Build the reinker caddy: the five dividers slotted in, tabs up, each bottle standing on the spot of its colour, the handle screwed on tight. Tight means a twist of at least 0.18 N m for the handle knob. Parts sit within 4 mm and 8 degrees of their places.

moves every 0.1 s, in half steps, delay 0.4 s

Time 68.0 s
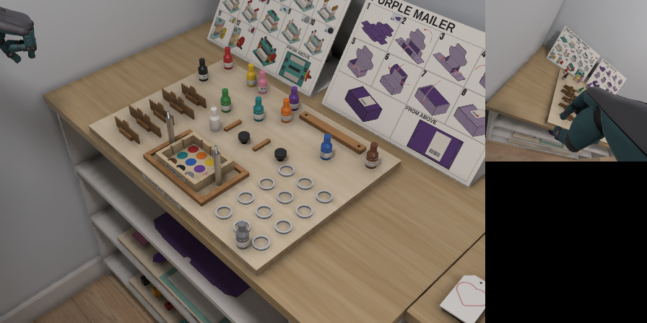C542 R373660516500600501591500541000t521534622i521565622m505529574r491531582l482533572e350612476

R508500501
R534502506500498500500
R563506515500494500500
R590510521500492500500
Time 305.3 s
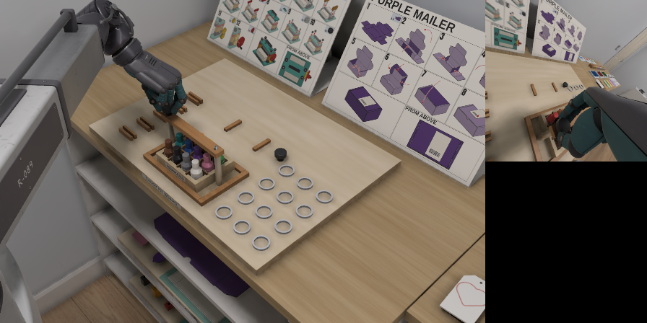C542 R451681496500600503596500471018t510531621i525563622m508565623r492529564l483531556e421629473

Rt506510497i499496499m500495498r500500499
Rt500499500i500501500m501501500r499500500
Rr499500500
Rm500501500r500500499
Rt501500500i500501500m500501500r501500500
Rt501498500i500502500m500503500
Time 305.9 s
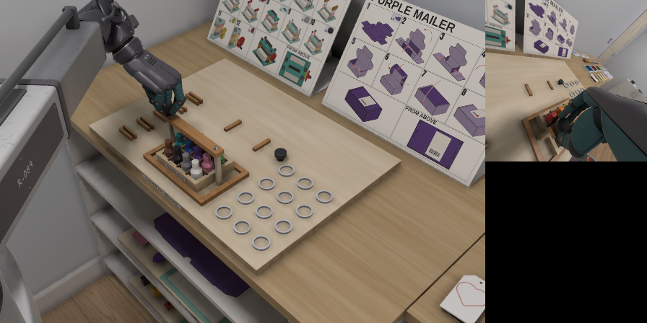C542 R451681496501600503593500464018t509531621i525563622m506564623r492529564l483531556e422630475

Rt503493500i500508500m500506500r500500503l500500502
Rt505491500i499510500m499507500r499501505l500499506
Rt505495500i499507500r499501505l500500506
Rt503499500l500501509
Ri499499500r499502505l500501507
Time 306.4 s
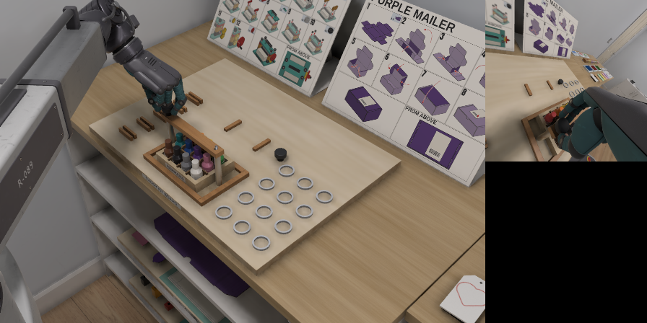C542 R451681496501600503593500464023t509528622i525566622m507567623r493529564l483531556e422630475

Rt501501500r499502505l500501505
Rr500501503l500502504
Rr500500502l500501502
Rr500500502l500501502
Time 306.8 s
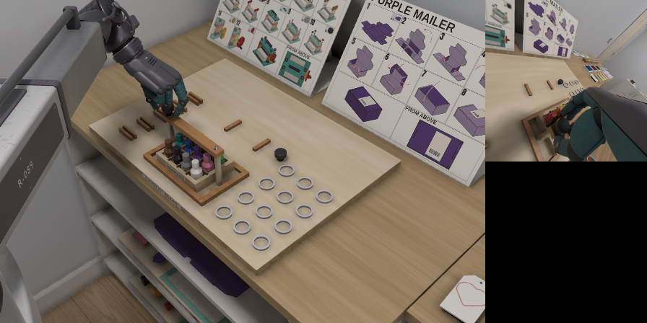C542 R451681496501600503593500464038t514521622i524574623m506573623r492530571l483531563e422630475

hold
Rr500500501l500500502
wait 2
R502500501
hold
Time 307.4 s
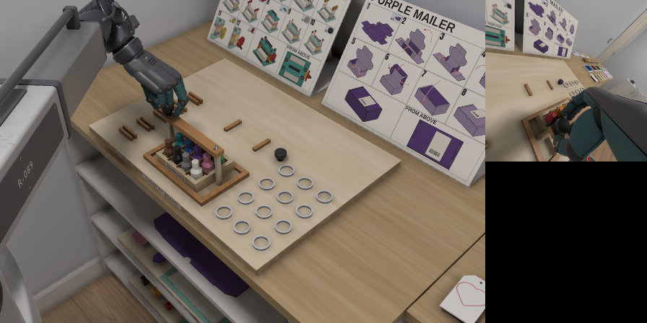C542 R451681496501600503593500464037t515522622i523573623m506573623r491531578l482532570e422630475

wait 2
R505472498499496502500
R514446497499488502500
R540450491500476500500
R567474487500466500500
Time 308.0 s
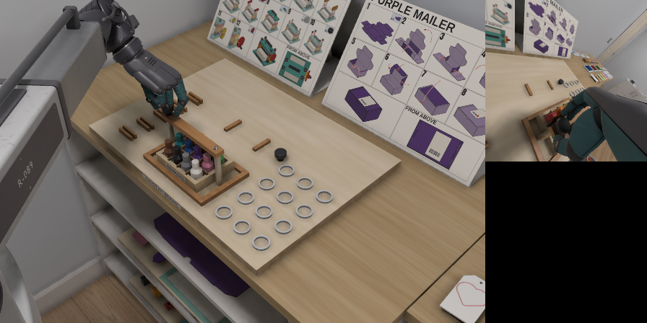C542 R451681496501600503593500464037t515522622i523573623m506573623r492531578l481532570e422630476

R581494483498462499500
R585504483500460500500
R587510484500460500500
R590512482500460500500
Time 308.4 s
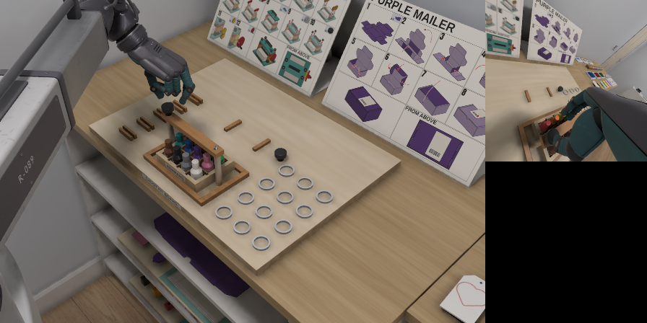C542 R456673495500600502597501475037t515522622i523573623m506573623r492531578l481532570e425623473

R587514484501462498500
R587514484501462498500
R587514484501460498500
R587514484500460500500
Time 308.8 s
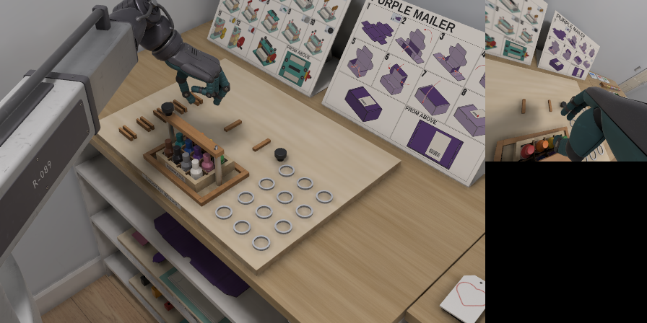C542 R473674492499600501600501504037t515522622i523573623m506573623r492531578l481532570e439623462

R585520483500460500500
R581530483503462499500
R574546485503460499500
R560560488500462500500
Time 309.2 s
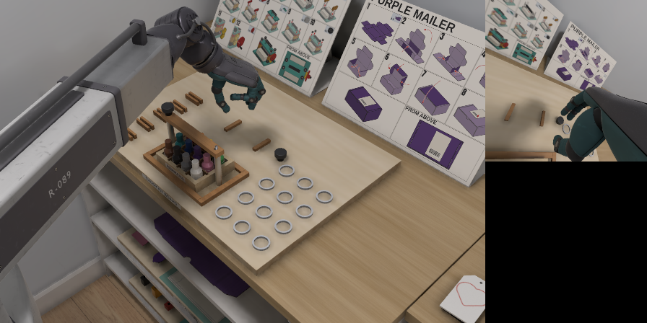C542 R491677488499600500595501532037t515522622i523573623m506573623r492531578l481532570e456625453

R541572492500462500500
R524580494501462498500
R512570496501470498500
R505552498500478500500
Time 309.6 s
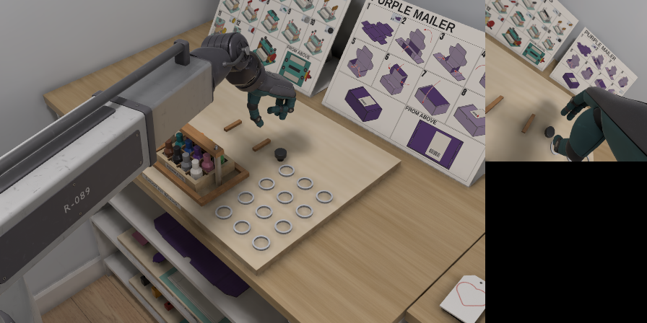C542 R507684486499600500581500558037t515522622i523573623m506573623r492531578l481532570e473631445

R503528499
R501510498
R500500500502500501500
hold
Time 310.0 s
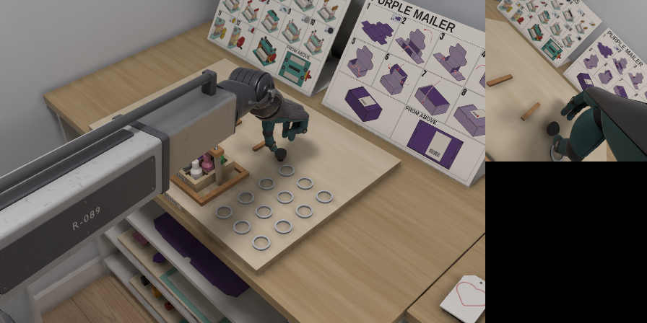C542 R511699485500600500565500576037t515522622i523573623m506573623r492531578l481532570e482644441

hold
R501510503
R500522504
R500526504
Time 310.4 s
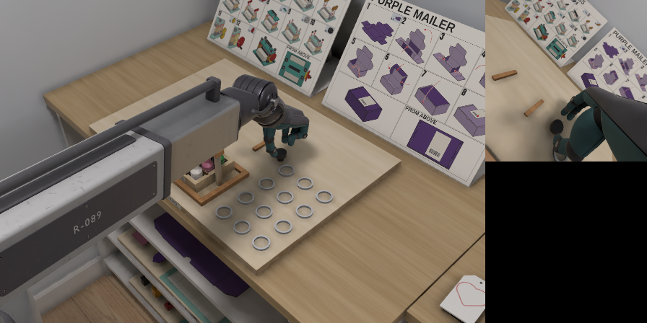C542 R511702485500600500563500578037t515522622i523573623m506573623r492531578l481532570e484647440

R500522500
R501512498
hold
R503500499
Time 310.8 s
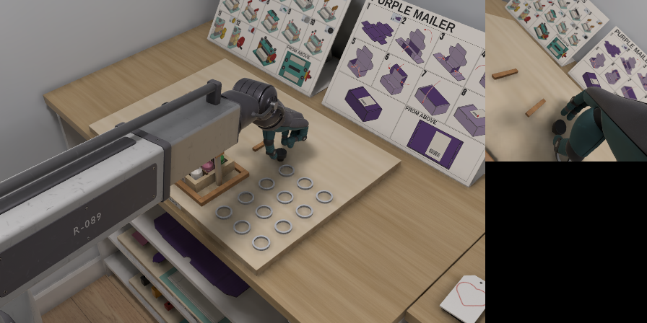C542 R511705486500600500563500578037t515522622i523573623m506573623r492531578l481532570e484649440

hold
Rt500501500m500498500
Rt500504500i500497500m500495500
Rt500508500i500493500m500492500
Rt500510500i500490500m500495500
Rt500503500i500492500m500495500
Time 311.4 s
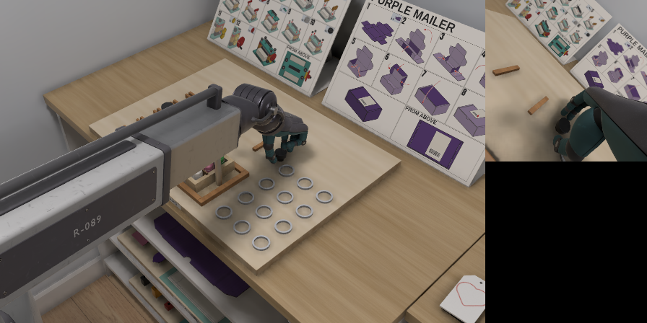C542 R511707486500600500563500578037t515522622i523573623m506573623r492531578l481532570e484652441

Rt500498500i500497500m500499500
Rt502513496i499496499m500493497r500500498l501500499
Rt504529488i498490497m499487494r500499496l502499496
Rt506539480i498483494m499481491
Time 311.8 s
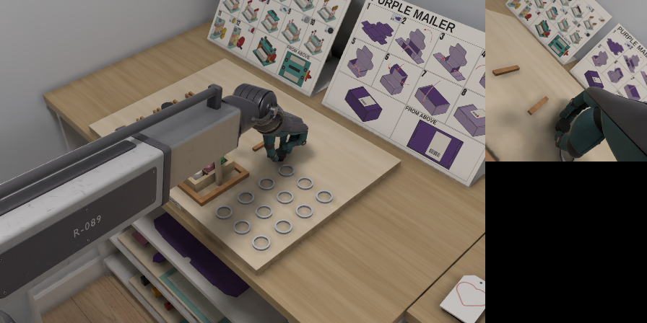C542 R511707486500600500563500578023t515529622i524566623m506567623r492531578l481532570e484652441

Rt505535482i498482494r500499496l502499496
Rt504535482i497480494m499480491r500499496l502500496
Rr500499496l501500496
Rr500499496l501499496
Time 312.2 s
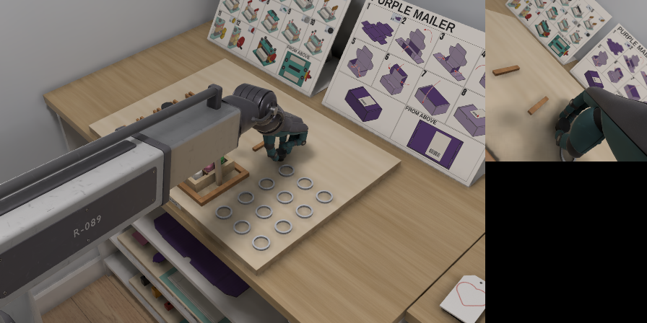C542 R511707486500600500563500578019t515531621i523565623m506565622r492531576l482531568e484652441

R503496499500498500500t504533483i497481494r500499496l500499496
R503484499500486500500t504531484i498483494m500482492r500499496
R501472498500474500500t503529486i498484495m500484493r500499496l500500498
R501466498500466500500t503528487i498485495r500500496l501501498
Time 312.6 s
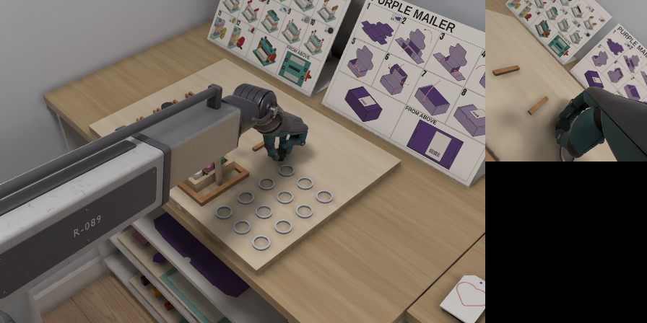C542 R511707486500600500563500578018t515531621i523565623m506565622r492530572l483531563e484652441

R501468498500464500500r500500496
R501466498502462501500i498485496l500501499
R497466497502460501500r500500497
R496468494500460500500t503530486i497484495m499483493
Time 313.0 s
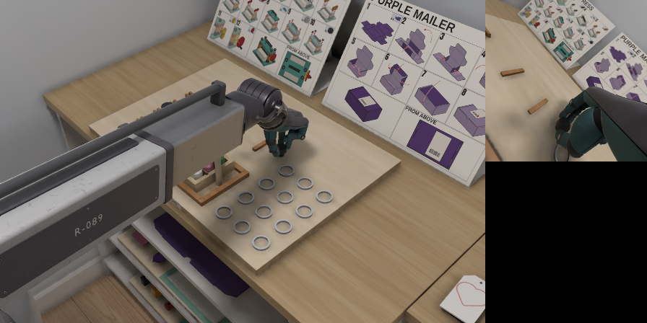C542 R511703486500600500552500585019t515531621i524565623m506565623r492528567l483530559e485649440

R494468493499462502500
R490470492499462502500t502528487m500484493
R488470491500460500500
R487472489502460501500t502527488i498485496
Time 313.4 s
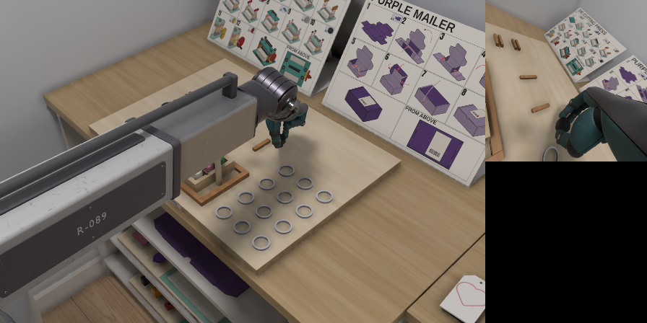C542 R510696485501600501526499596019t515531621i524565623m506565623r492529565l483531557e491643437

R483474487501460503500
R482478487499460502500
R480478486499460502500
R478482485499462502500
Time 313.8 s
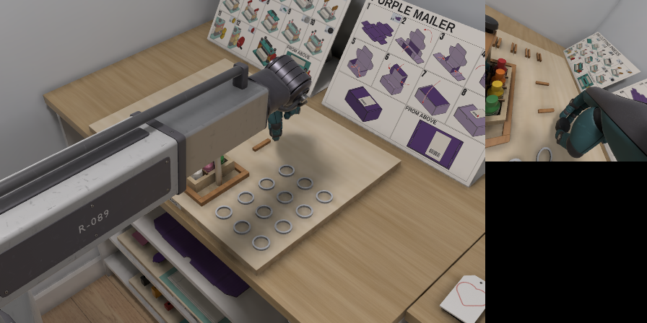C542 R508690484501600500498500600019t515531621i523565622m506565623r492529564l483531557e496638436

R478484483499462502500t502526489i498486496m499485494
R477486483500462500500
R475488482500460500500m499486494
R474490484499460502500t502525489i499487496
